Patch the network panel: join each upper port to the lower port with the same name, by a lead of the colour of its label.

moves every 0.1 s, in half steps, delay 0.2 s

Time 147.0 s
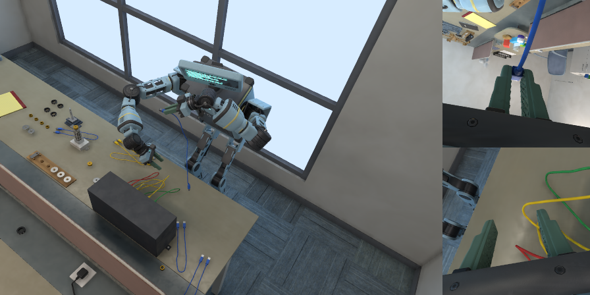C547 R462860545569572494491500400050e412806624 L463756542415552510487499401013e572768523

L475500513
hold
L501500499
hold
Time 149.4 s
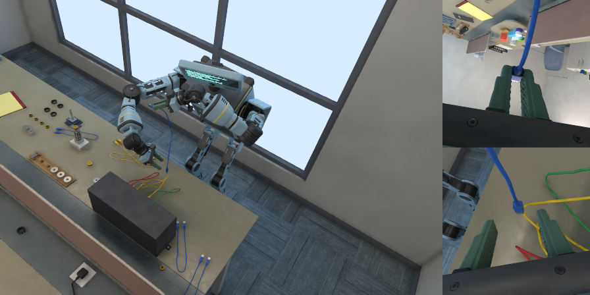C547 R462860545569572494491500400050e412806624 L454756546414550508491500400013e566767525

hold
hold
hold
hold
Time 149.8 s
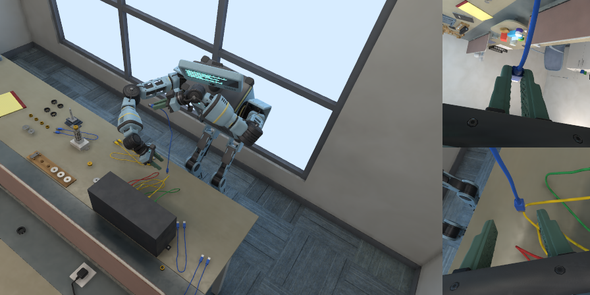C547 R462860545569572494491500400050e412806624 L454756546414550508491500400013e566767525

hold
hold
hold
hold
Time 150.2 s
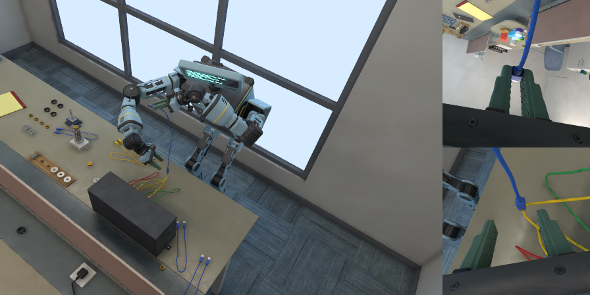C547 R462860545569572494491500400050e412806624 L454756546414550508491500400013e566767525

hold
hold
hold
hold
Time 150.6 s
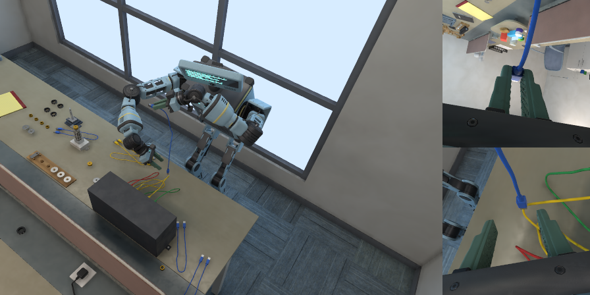C547 R462860545569572494491500400050e412806624 L454756546414550508491500400013e566767525

hold
hold
hold
hold
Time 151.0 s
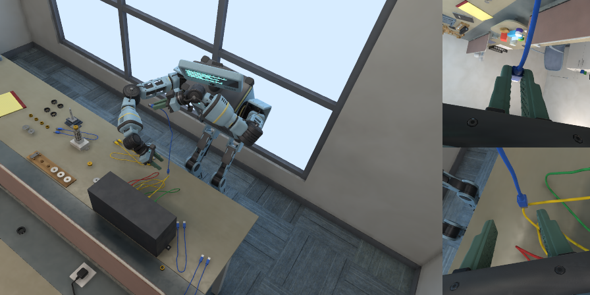C547 R462860545569572494491500400050e412806624 L454756546414550508491500400013e566767525

R504502498499502499500
R521514495497512500500
R536526490496522502500
R542532487496526502500
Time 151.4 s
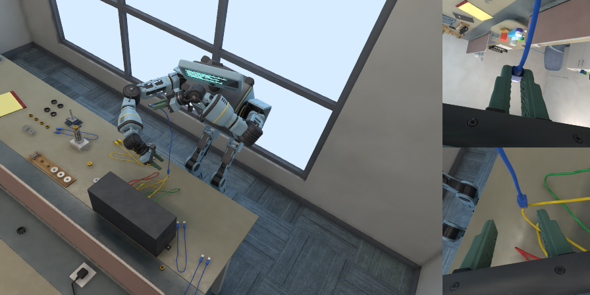C547 R464861545569572491487499401050e412807624 L454756546414550508491500400013e566767525

R536532487497524500500e500502500
R522520490497514500500e501498499
Re500498500
hold
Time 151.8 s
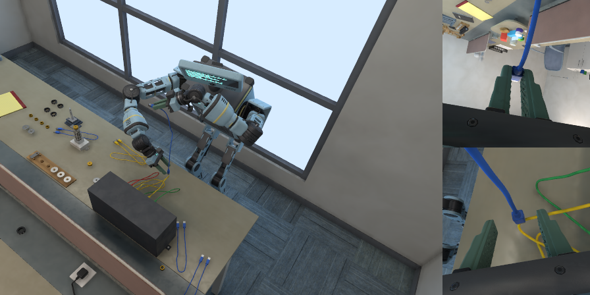C547 R471867542566572478472497404050e412807625 L454756546414550508491500400013e566767525

R499500501500500500460
R500500500500500500460
R500500500500500500460
R500500500500500500467
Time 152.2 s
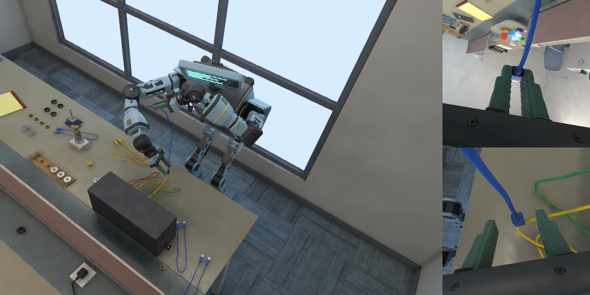C547 R471867542566572478471497404033e411807625 L454756546414550508491500400013e566767525

hold
hold
R499500501500498500500 L501504499500498500500
R495496509502494507500 L502522491499492499500
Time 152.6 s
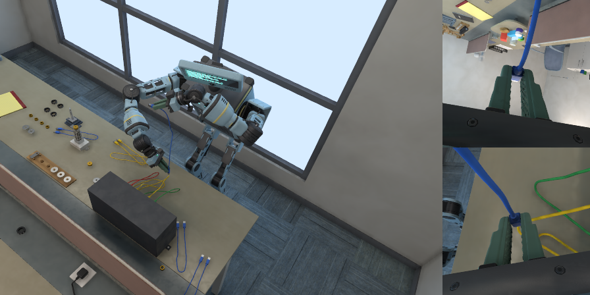C547 R471867542566572478471497404013e411807625 L454756546414550508491500400013e566767525

R492492517504488517500 L505544480498484496500
R489488525507482522500 L507564471500478494500e524506492
R486484528507480525500 L510578468501476496500e525508490
R483482531506480527500 L510586466500476494500e521514489
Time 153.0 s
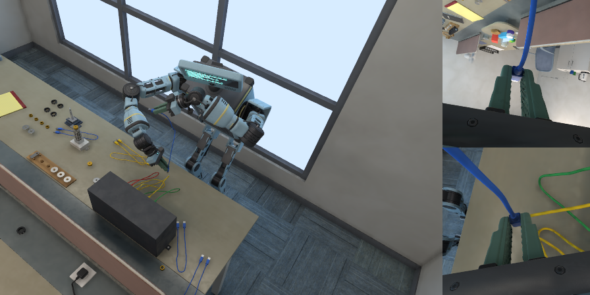C547 R470866546559579485480497402013e412802624 L455765542415552498502500400013e569768523

R482480532504478528500 L509592463501474493500e515516489
R479480532503478530500 L511594461501474493500
R477478531501478528500 L512594463501474493500
R473480530501478528500 L512596463501472493500
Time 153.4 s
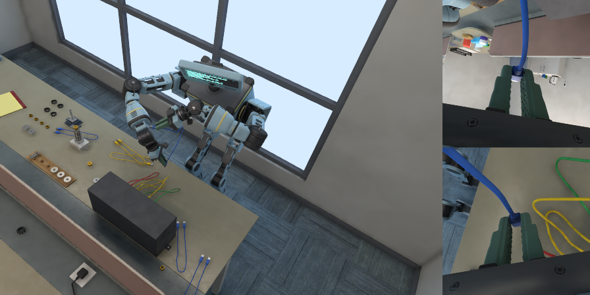C547 R466862552542590496497497400013e413792624 L457785534419555482521500402013e573772521

R470478524499476528500 L512594463503472494500e497524492
R466480520499476528500e509456505 L512596463503474494500e494528492
R461482516497478527500e510458507 L512594463503474494500e490532491
R458482508496478529500 L512594463503472494500e483534492
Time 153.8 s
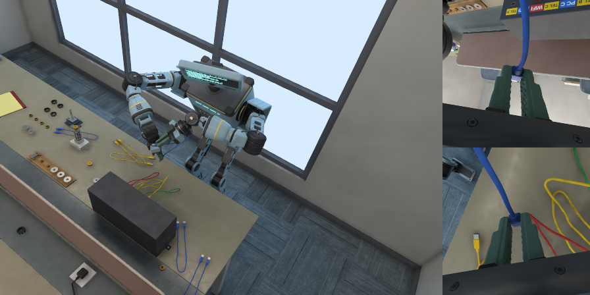C547 R459857558522598501515497401013e415783625 L460806525427559467541500409013e573778518

R456486504494478527500 L512596463504472493500e483536492
R456490498491478527500 L512594465504474493500e483542492
R454492494491478527500 L514594464504474496500e481544494
R456492490491478527500 L511592461504474496500e480542495
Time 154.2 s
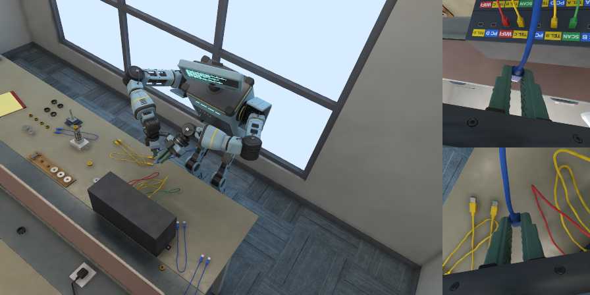C547 R449854559501600498532498405013e417776627 L462827517438564454559500419013e569786517

R455492487489478527500e503492503 L508590459504474496500e477544498
R457496485487478526500e500490506 L505590453504474496500e473548500
R456496480486478525500 L494580446503476497500e469542504
R459500479486476525500e489508509 L480570439503478497500e458540508
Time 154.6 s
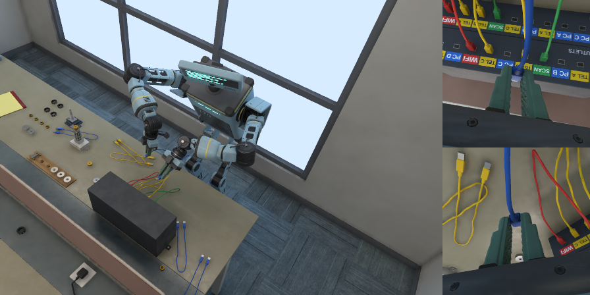C547 R440852556481598488548498412013e417773628 L464847508450567445574500433013e564796516

R461498478484476523500e485518513 L468558436503482497500e455536514
R459498477483478522500 L472568453501490499500e461542513
R462498476483478522500 L485584478500496500500e478550510
R462498476483478522500e484512518 L491586495e481552509
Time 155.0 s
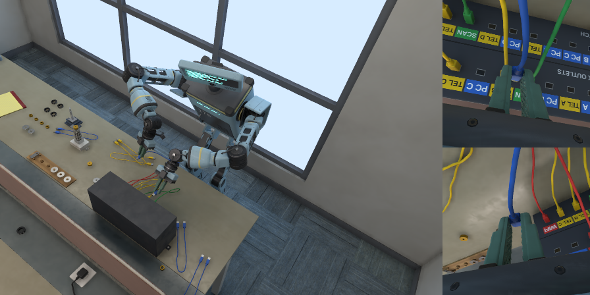C547 R430852551467590472563499422013e415774630 L459863495459569441582500443013e555805519

R463498475481478521500e476532524 L495594506e481552512
R463498475480478519500 L488572505e479540514
R468498479480480517500 L488546508e484528512
R477494484481480515500 L495522506e492514506
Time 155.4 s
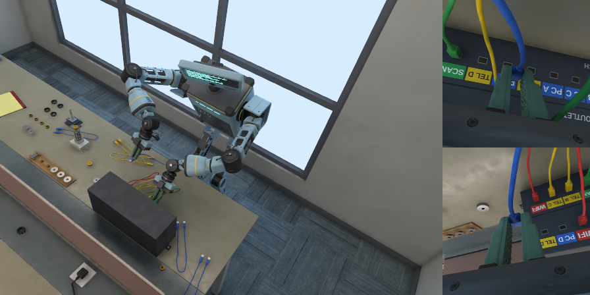C547 R422852546460579454575500434013e411779635 L457880495459569440583500444013e551816521

R484498488484484512500
R491500492490492508500 L500500500
hold
hold
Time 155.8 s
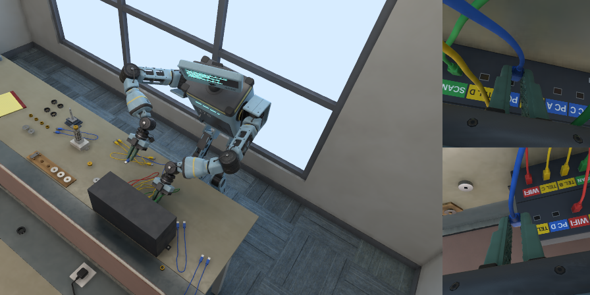C547 R418851543459569441582500442013e408782638 L456883496459569440582500443013e550818522

hold
hold
L497498494504498498500
L491496489508498497500
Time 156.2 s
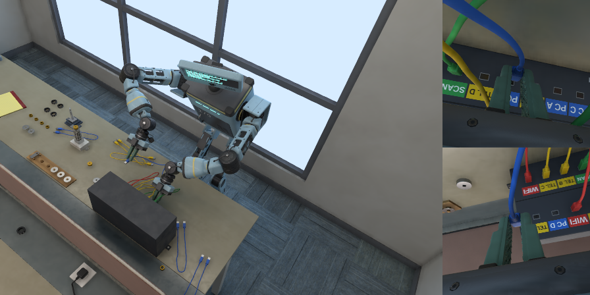C547 R418851543459569441582500442013e408782638 L456883496459569440582500443013e550818522

L488496486
L489498485501500499500
L489500485
L489500485
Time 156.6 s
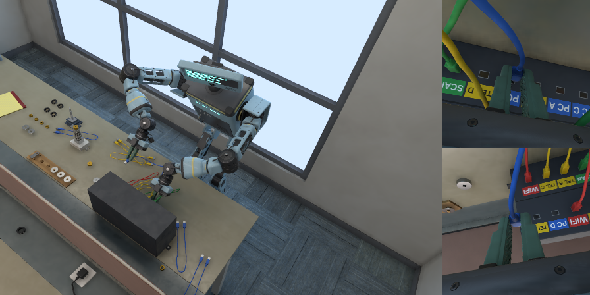C547 R418851543458569441582500442013e408782638 L454882493461572442583500444013e548817523

L489500485
L491500483499500501500
L486502477
L480504468494500503500
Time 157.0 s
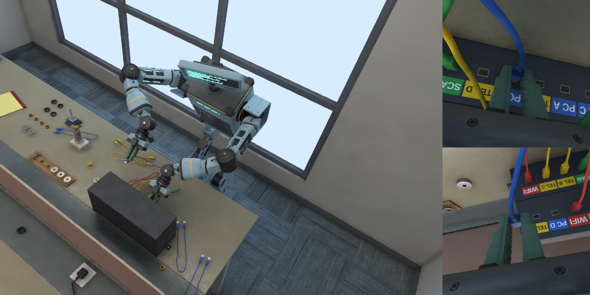C547 R418851543458569441582500442013e408782638 L452883491461572443583500444013e546818524

L475506462492502506500
R494506495501498499500 L475508456490504508500
L476506454496504504500e486502509
L490506478506500497500e485494508
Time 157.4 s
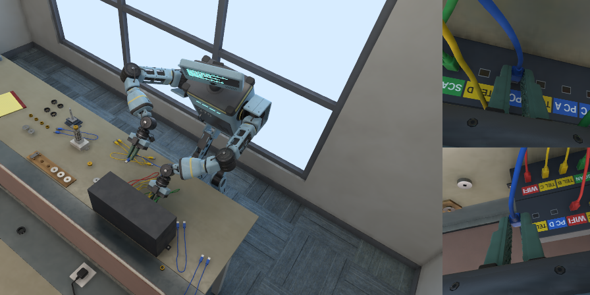C547 R418851544459569441582500443013e408782639 L450883488460570441583500444013e544820526

L490504478504500496500
hold
hold
L487504475499500501500
